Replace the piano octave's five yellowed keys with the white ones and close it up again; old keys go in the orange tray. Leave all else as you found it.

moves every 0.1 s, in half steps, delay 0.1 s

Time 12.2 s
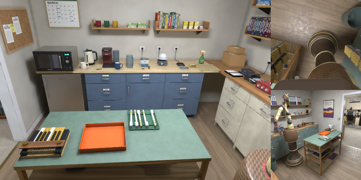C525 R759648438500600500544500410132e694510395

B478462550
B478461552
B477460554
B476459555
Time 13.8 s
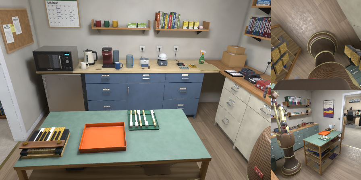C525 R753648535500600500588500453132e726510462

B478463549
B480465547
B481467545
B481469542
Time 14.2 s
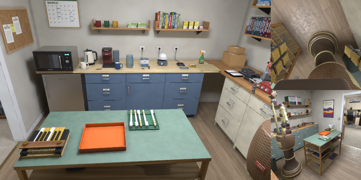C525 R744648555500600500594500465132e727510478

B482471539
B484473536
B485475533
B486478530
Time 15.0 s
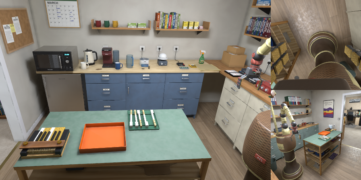C525 R728648577500600500598500482132e725510498

B495492512
B496494508
hold
hold
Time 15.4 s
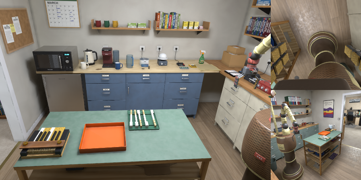C525 R726648580500600500599500485132e725510501

hold
hold
hold
hold
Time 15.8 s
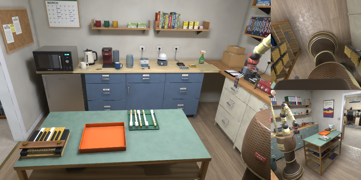C525 R726648580500600500599500484132e725510502

hold
B499498500
B498495500
B497492500
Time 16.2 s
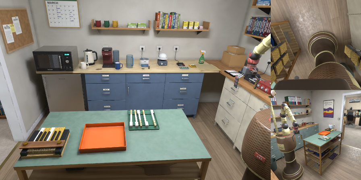C525 R726648580500600500599500484132e725510502

B496488500
B495485500
B494482500
B493479500
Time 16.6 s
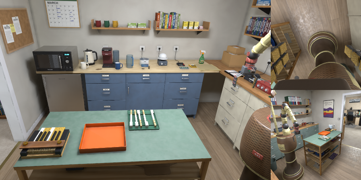C525 R725648587500600500599500484132e724510509

B492476500
B491473500
B489471500
B488468500
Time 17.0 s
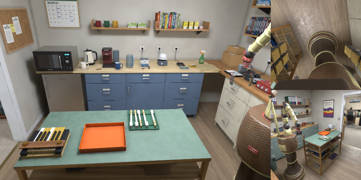C525 R724648598500600500599500484132e722510520

B488466500
B488463500
B487461499
B486460499
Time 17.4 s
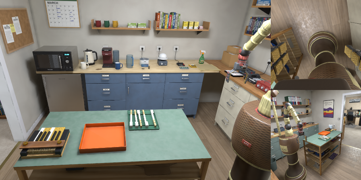C525 R722648613500600500599500484132e720510535

B485458500
B484456500
B484455500
B484454500
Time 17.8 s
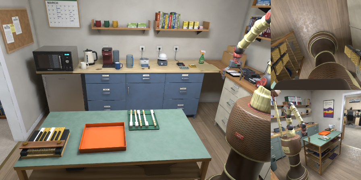C525 R720648632500600500599500484132e719510554

B484453500
B483452500
B483452500
B483451500
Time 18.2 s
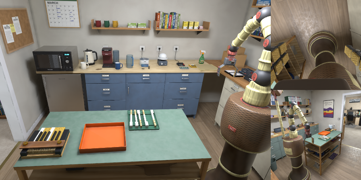C525 R718648652500600500599500484132e716510574

B483451499
B483452499
B484453500
B484453500
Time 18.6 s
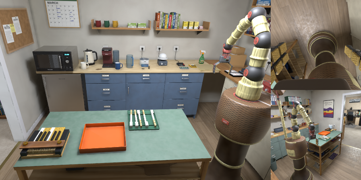C525 R715648673500600500599500484132e714510595

B484454500
B484455500
B485456500
B485458500
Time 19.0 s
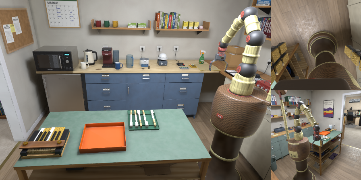C525 R713648693500600500599500484132e711510614

B486460500
B486461500
B487463499
B488466500
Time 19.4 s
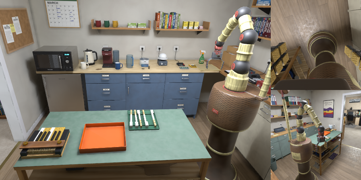C525 R711648709500600500599500484132e710510631

B489469500
B490471500
B491473500
B492476500
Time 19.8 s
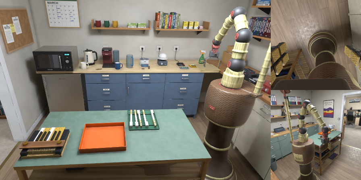C525 R710648722500600500599500484132e708510643

B493479500
B494482500
B495485500
B496489500
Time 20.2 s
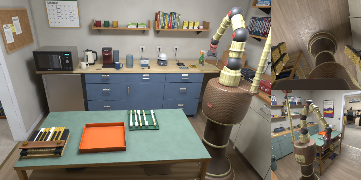C525 R709648730500600500599500484132e707510652

B497492500
B498495500
hold
B500498502
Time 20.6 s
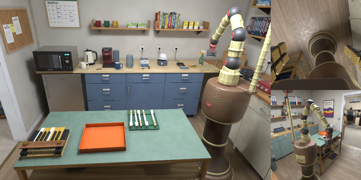C525 R709648733500600500599500484132e707510654

B499495506
B498491511
B498487515
B498484519
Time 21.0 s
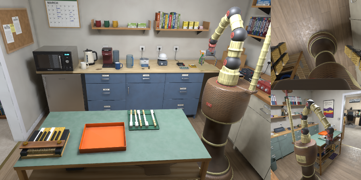C525 R705648735499600500599501487132e705510658

B497480523
B496477527
B496474530
B496471534
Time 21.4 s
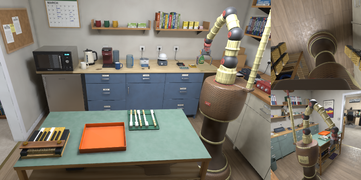C525 R693648744500600500600500494132e699510666

B495467538
B494464541
B494462544
B495460547
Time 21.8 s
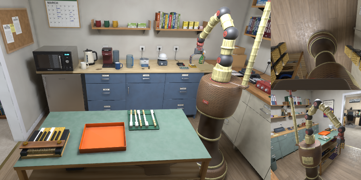C525 R674648754500600500600500505132e689510677

B495458549
B494455551
B494453554
B494452556
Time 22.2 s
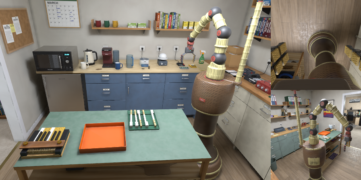C525 R648648764500600500598500520132e674510690

B494451557
B493449559
B493448560
B493448560
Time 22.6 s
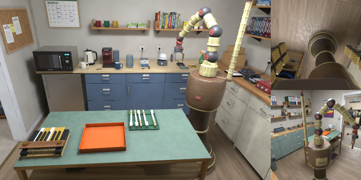C525 R617648771500600500593500536132e655510702

B494448560
B494447561
B494447561
B493448560
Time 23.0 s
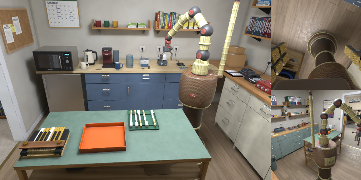C525 R584648772500600500586500551132e633510711

B493449559
B493450558
B494451557
B494452556
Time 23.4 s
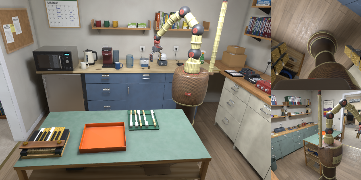C525 R553648768500600500576500565132e611510716

B494454554
B494456551
B495458548
B495460546
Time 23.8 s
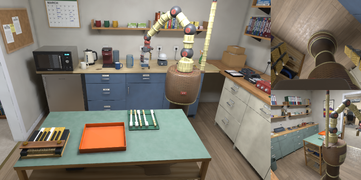C525 R525648760500600500566500575132e591510717

B495463544
B495465540
B495468537
B495471533
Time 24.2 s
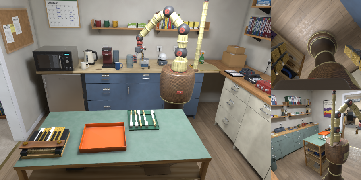C525 R505648751500600500557500583132e575510716

B496475530
B497478526
B497481522
B497484518
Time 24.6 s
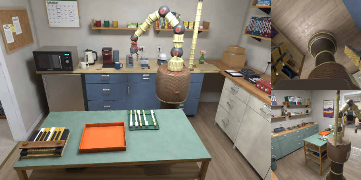C525 R492648744500600500550500587132e565510714

B498488514
B499492510
B499496505
hold
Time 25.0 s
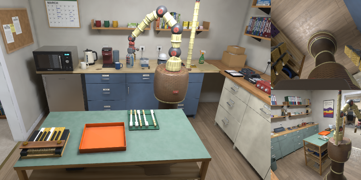C525 R487648741500600500547500588132e561510714

hold
hold
hold
hold
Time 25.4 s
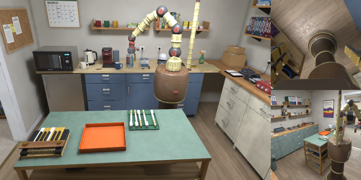C525 R488648741500600500547500588132e561510714

hold
B500497500
B500494500
B501491500
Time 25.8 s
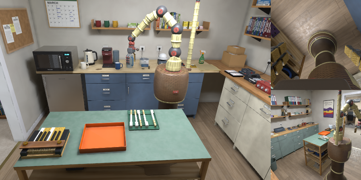C525 R487648741500600500547501588132e560510714

B501488500
B501484500
B501481500
B502478500
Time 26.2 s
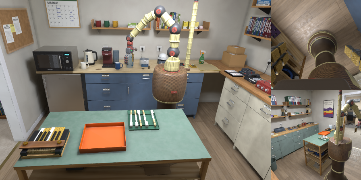C525 R480648740500600500547500588132e554510713

B502475500
B502472500
B502469500
B502467500
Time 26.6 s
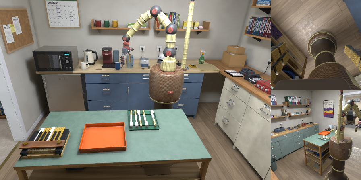C525 R470648738500600500547500588132e543510710

B502464499
B502461499
B503458500
B503456500
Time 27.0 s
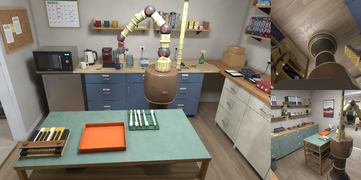C525 R454648735500600500547501588132e527510708

B503454500
B503452500
B503450500
B503448499
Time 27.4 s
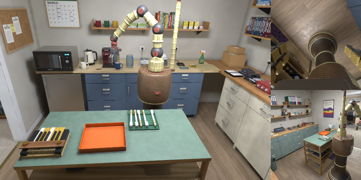C525 R435648732500600500547500588132e508510704

B504446499
B504444500
B504443500
B504442500
